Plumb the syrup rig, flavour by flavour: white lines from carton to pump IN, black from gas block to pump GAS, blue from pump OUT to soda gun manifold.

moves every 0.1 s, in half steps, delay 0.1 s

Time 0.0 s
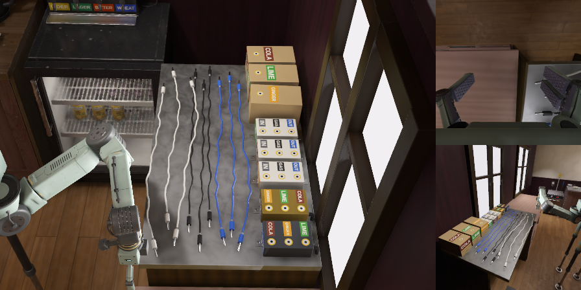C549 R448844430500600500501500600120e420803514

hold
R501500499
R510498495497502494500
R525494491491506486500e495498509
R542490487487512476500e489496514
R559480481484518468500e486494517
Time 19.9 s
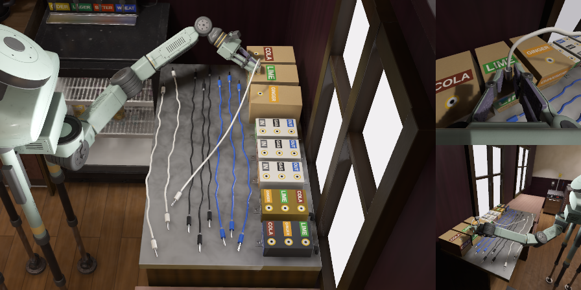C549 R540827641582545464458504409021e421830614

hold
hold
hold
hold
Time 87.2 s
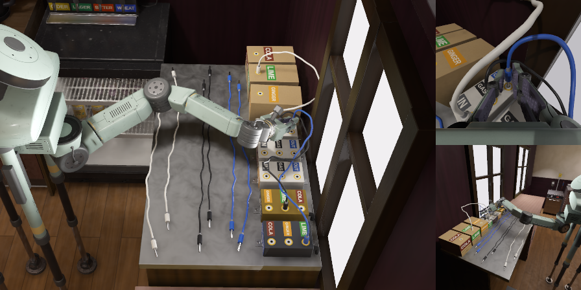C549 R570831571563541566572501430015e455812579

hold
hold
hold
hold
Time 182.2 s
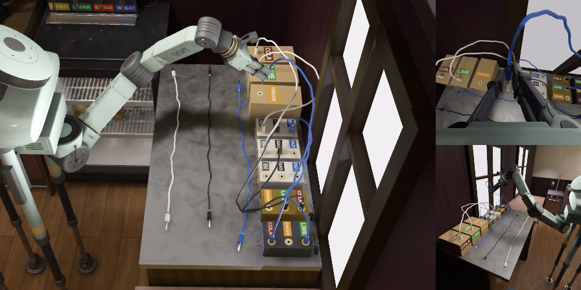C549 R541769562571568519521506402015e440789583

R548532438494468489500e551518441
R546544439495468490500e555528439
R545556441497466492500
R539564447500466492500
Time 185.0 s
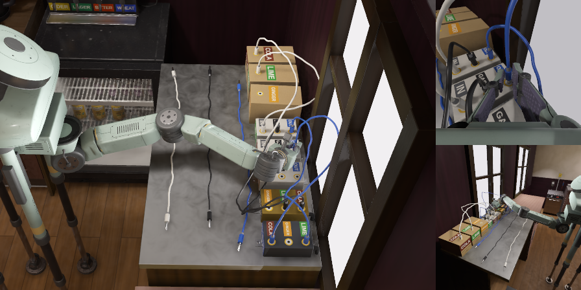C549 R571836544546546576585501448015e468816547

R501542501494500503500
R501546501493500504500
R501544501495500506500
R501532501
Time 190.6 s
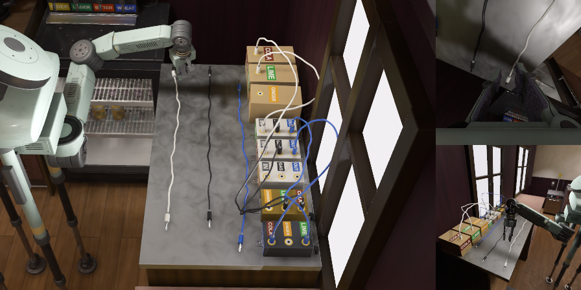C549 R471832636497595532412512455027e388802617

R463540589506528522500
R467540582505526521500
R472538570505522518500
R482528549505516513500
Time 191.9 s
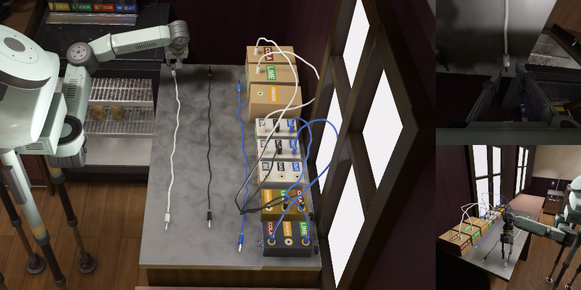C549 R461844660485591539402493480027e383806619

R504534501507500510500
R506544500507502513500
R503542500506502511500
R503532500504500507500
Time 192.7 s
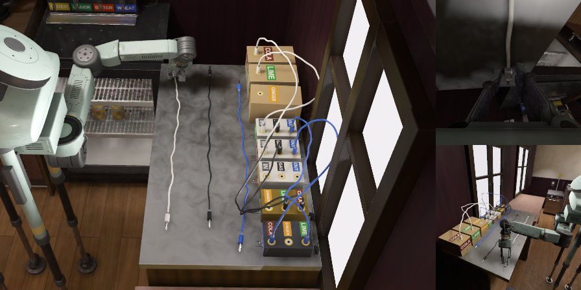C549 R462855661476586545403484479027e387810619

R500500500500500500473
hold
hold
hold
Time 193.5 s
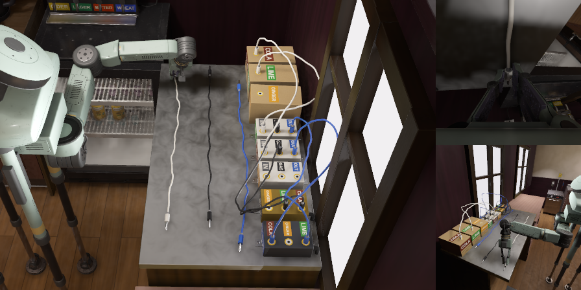C549 R462856661476586545403484479015e387810619

R501494499499500499500
R501486496497500497500
R500476489494498492500
R502468480491496486500e486498500
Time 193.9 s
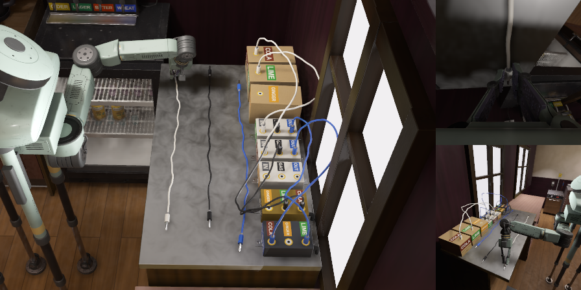C549 R462854660477587544403485480015e387809619

R506460473485496481500e482494499
R513456466481494477500e477476492
R517454461479492472500e479478494
R519458460478492471500e482494499
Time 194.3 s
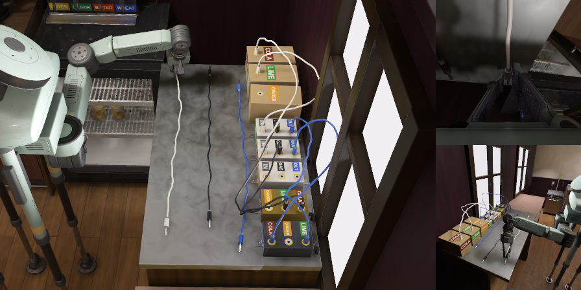C549 R464846654489593534403497477015e383806619

R524462460477490472500
R527460460475488474500
R530462460475488477500
R533464462475488477500
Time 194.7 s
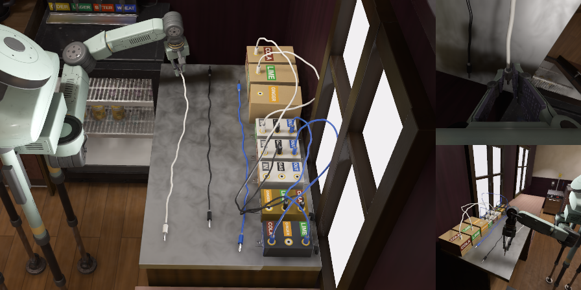C549 R469837645507598518406512469015e380806618

R536464462475488477500
R539464462475486477500
R541466462475484477500
R543468463477484478500
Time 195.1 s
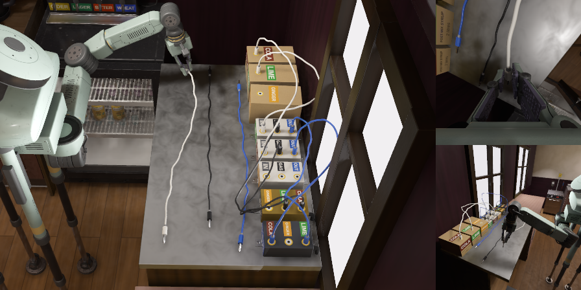C549 R476829637523597501412521457015e382808619

R543468463477482478500
R546470463475480479500
R547472465475480479500
R549472466475480479500
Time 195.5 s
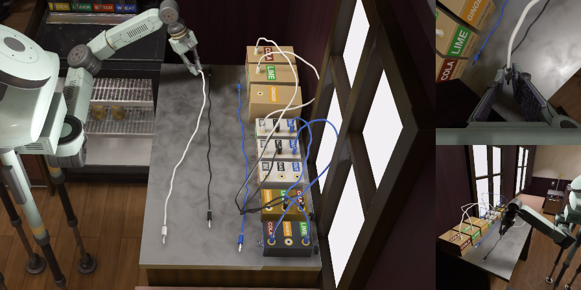C549 R486822629539591488423525441015e385810620

R547474468477480481500
R549478469477478481500
R550480470478478482500
R550480470478476482500
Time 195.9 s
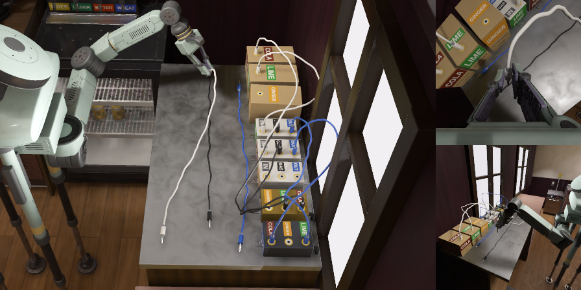C549 R496816622554582480438523425015e387813620

R552482472478474482500
R552486474481474482500
R552490477483474484500
R552492477483474484500
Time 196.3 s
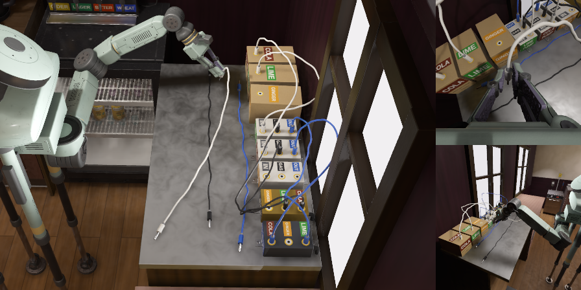C549 R508812616568571480456517412015e389815621

R552496480483474484500
R552500483484472485500
R549506486485472483500
R551510487485472483500
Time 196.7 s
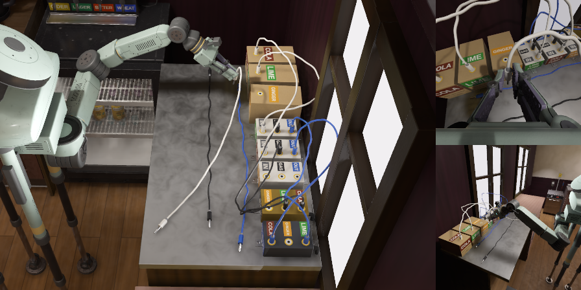C549 R519812611579560486476509403015e391816621

R552516491488474486500
R555518494490476488500
R556518496493484490500
R554514501497490494500
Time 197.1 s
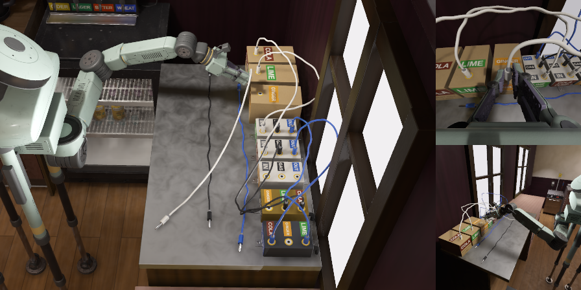C549 R531815609586551497496501400015e394816620

R542510502499494499500
R530506501
R513502501
hold
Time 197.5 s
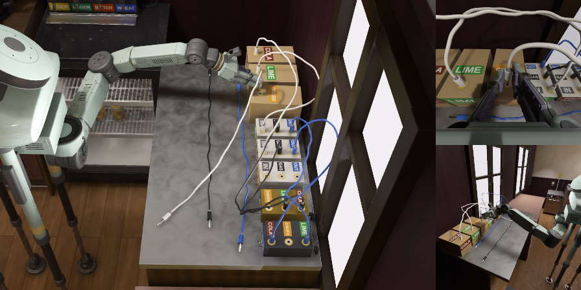C549 R541817609587549500501499400015e402816619

hold
hold
hold
hold
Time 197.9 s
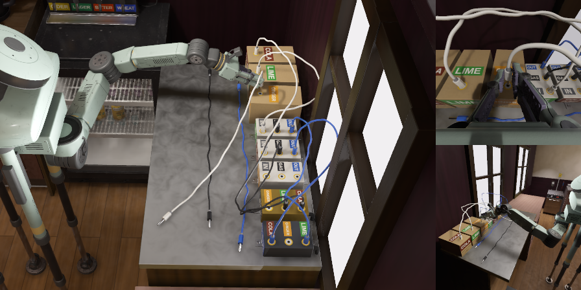C549 R541817609587549501501500400015e402816619

hold
R501506501
R501512501499500499500
R501518501
R500522500
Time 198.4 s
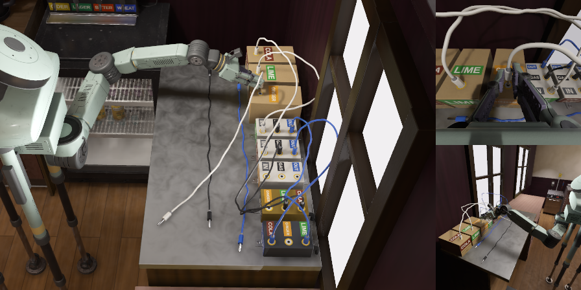C549 R541819609588548500501499400015e402817619

R500526500
R500532500
R501538499500500503500
R503542500499500507500
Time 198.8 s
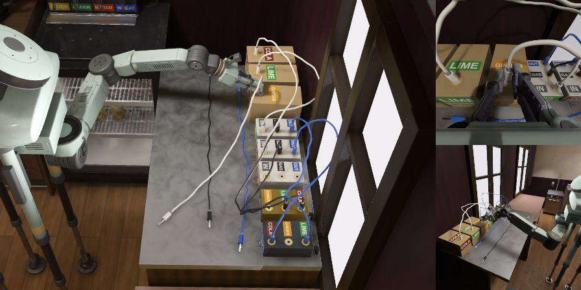C549 R541824609588548500501499400015e401820620

R504546501499500510500
R504544501
hold
R503528500
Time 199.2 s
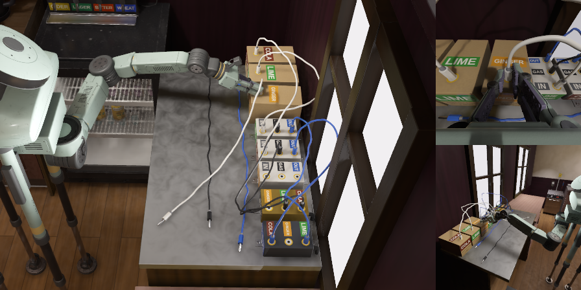C549 R541827609588548500501499400015e401822620

R503520500500500506500
R501510501500500503500
R501508501
hold
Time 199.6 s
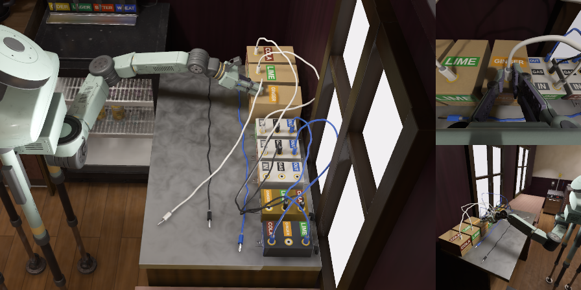C549 R541827609588548500501499400015e401822620

hold
R501506501500500500510
R500504500500500500509
R494502500
R486498498
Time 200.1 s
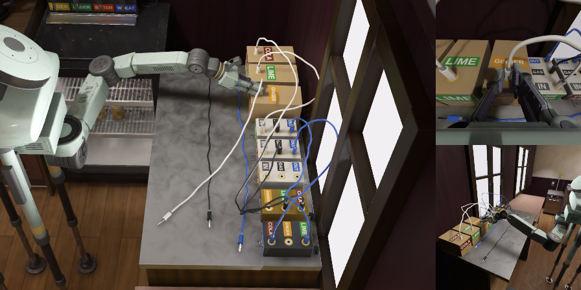C549 R541827609588548500501499400019e401822620

R469492495
R453484494499500504500
R443478485495498509500
R436476472491496516500
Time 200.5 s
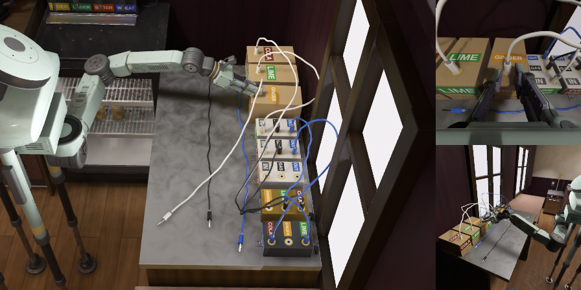C549 R535826609587549500501498400024e396821621

R436480457488494524500
R439486442487492529503
R444494431485492530500
R448500424484492532500
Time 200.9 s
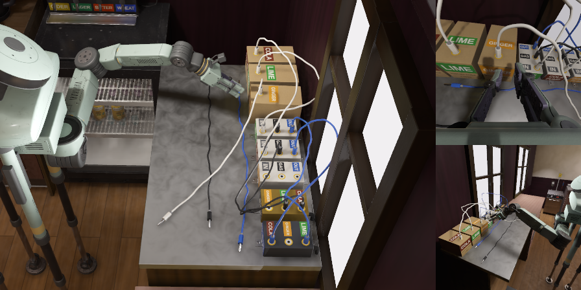C549 R521821600579562500507491401026e389812620

R450504419483492533500
R449506417483490533500e522466485
R449508414484490532500e534482488
R451510412484490532500e545496490
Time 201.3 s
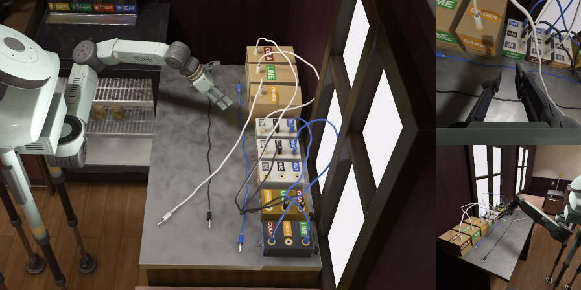C549 R510822583563578496517481403027e391802617

R455512414484490532500e551500490
R456514412484490532500e549492486
R454516409485490533500e556502487
R454516409485488533500e558502486
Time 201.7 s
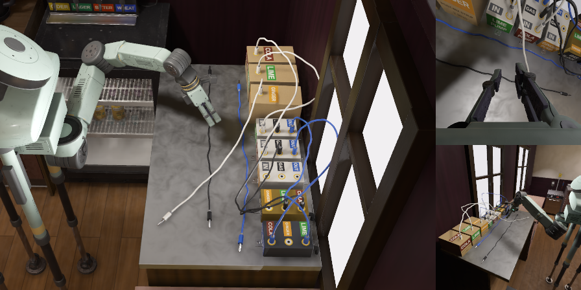C549 R500824564544589490529475408027e400801614

R456518409484488532500
R455518408484488532500
R455520405484488532500
R458520408484488529500e558518483
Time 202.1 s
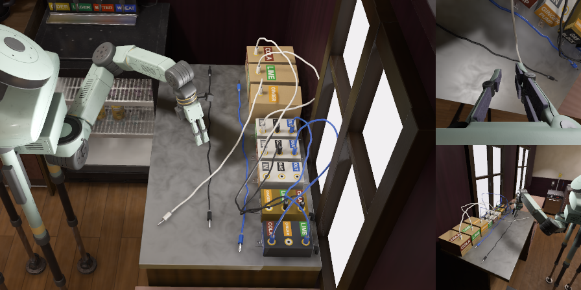C549 R489828544523596483544474414027e411800611

R458522405482486530500e563528483
R458524405482486530500e553514479
R458526402484486529500
R459526401484486529500
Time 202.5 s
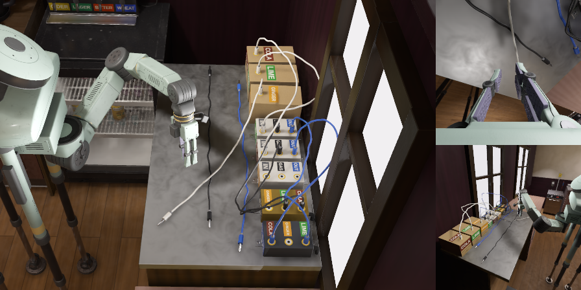C549 R480833524504596473558476422027e422802606

R462528403484486529500
R463532405482486527500
R471532415484486523500
R477528429486488520500
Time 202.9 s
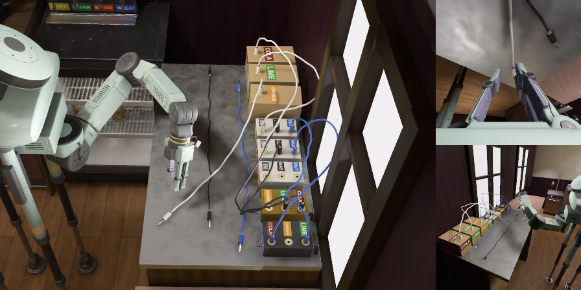C549 R471839503488592462570481432027e432803601

R484522450490492513500
R492514468493496507500
R497506486
hold
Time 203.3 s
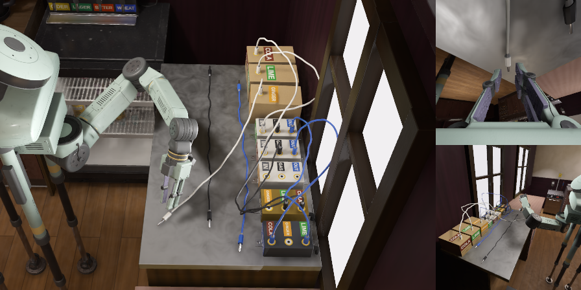C549 R468844491480587455576485437027e437805597

R500500500
hold
R500502500500498500500
R501510499
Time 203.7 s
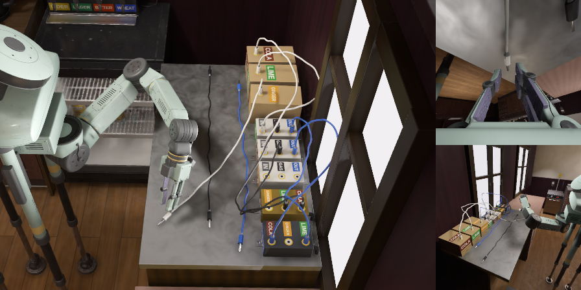C549 R467844490480587454577484438027e437806597

R501520499500498500500
R503532497499496501500
R504540498499494501500
R503538497
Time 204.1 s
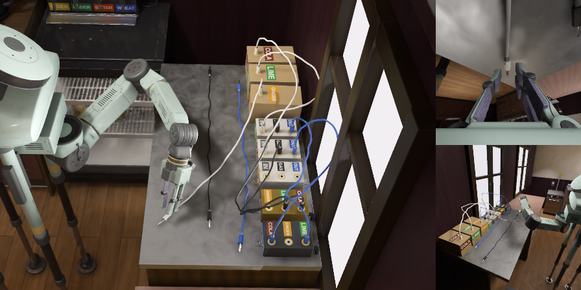C549 R468850490481586453578485440027e437807598

R501530499e503516503
R500520500e503514503
R500508500e500506503
R500502500e499498501
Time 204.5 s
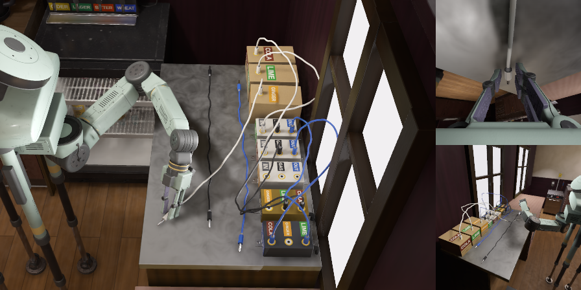C549 R468855489481586453579485441027e438810598

Re499500501
hold
R500500500500498500473
hold
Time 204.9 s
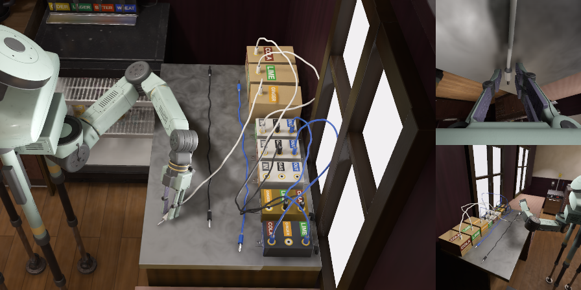C549 R468856489481586453579485441027e438810598

hold
hold
hold
hold
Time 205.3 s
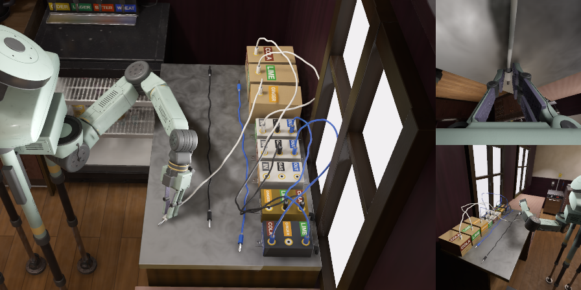C549 R468856489482586452580484441015e438810599

hold
hold
R500494500499502499500
R503486500500502497500
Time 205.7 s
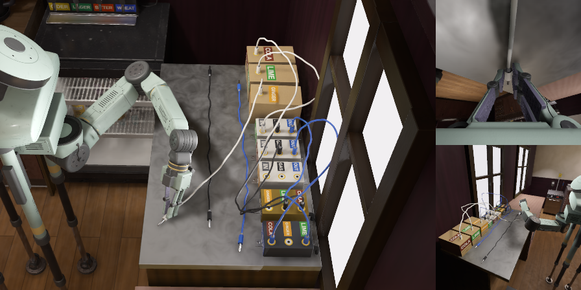C549 R468856489482586452579484441015e438810599

R507470501497506492500
R510456501493510487500
R517444502490512482500
R523436502488516478500
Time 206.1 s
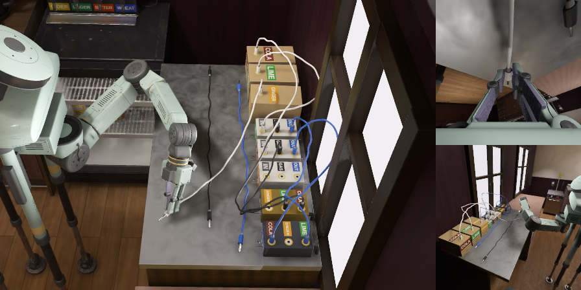C549 R470848490485585450575476438015e437809599

R526434502488518475500
R528434502488516475500
R533432500488516472500
R534432496488514472500
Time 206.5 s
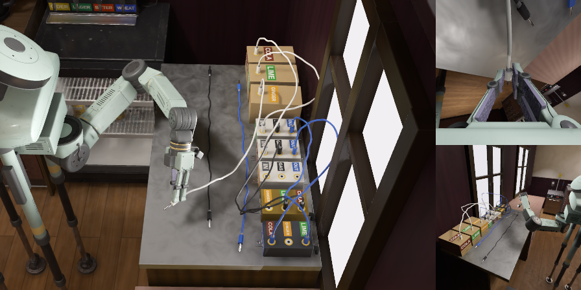C549 R476833490495583444560457432015e436809600

R535432492488512472500e511506494
R536430488489514471500e515504490
R538426483489512471500e514492485
R538424481489510471500
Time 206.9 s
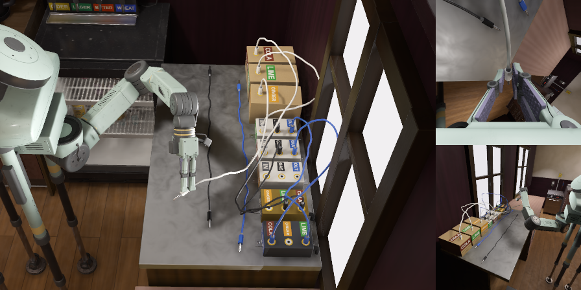C549 R484818488506577437541441431015e438809598

R540418475491510466500
R543420472491508466500
R546418469492506465500
R546420469493504466500
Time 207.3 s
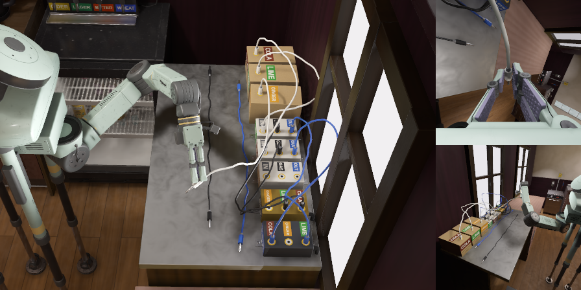C549 R493800483519570431521428433015e441805593

R551418469495504468500
R554420472496502469500
R560424474498500468500e519476457
R564430478499500469500e533494451
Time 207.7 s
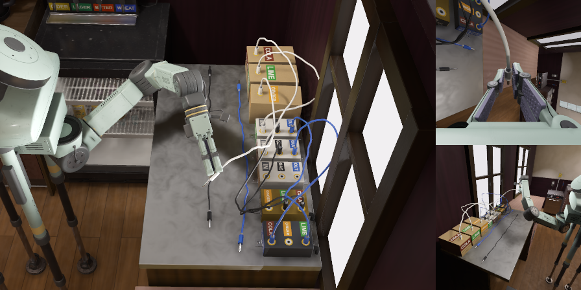C549 R504783476533562428501424435015e445798585

R575442491501498470500e531498455
R585456503503496470500e519494465
R585478520506496470500
R585498536508496471500
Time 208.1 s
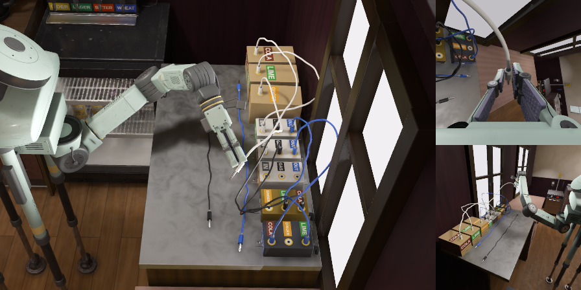C549 R521771475546554430485427433015e451796574

R582518550509494473500
R574532562512492473500
R564546569516492474500
R554554573518494475500
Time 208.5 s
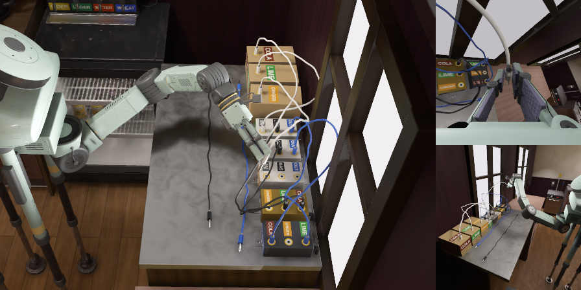C549 R538775486560549436473437427015e451799576

R543562577519494477500
R529564574523492478500
R515568575525492479500
R501570569526494481500
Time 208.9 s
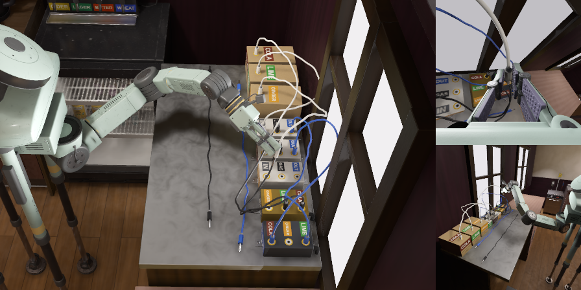C549 R546789503571547448468455417015e448806587

R488574565529494484500
R479572557531494485500
R476574552532494486500
R477578545531496488500
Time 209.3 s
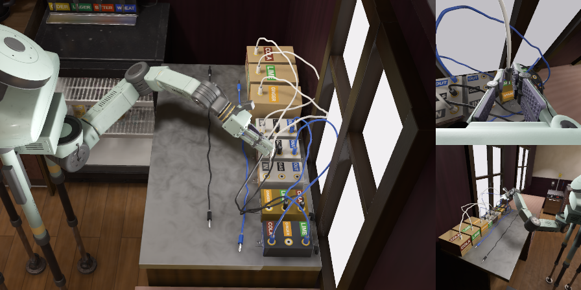C549 R543805516579547461468479408015e438811599

R488582533527496492500
R501580520521496495500
R510572507514498497500
R516560501
